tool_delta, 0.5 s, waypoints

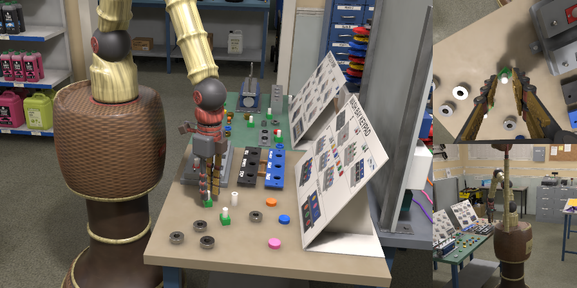R -10 629 1015, 0 100 1, 49 0 87, 30. Base. Camera 1498, 1 43 90, 100 -2 0

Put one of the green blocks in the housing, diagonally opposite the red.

R502500505500500500470
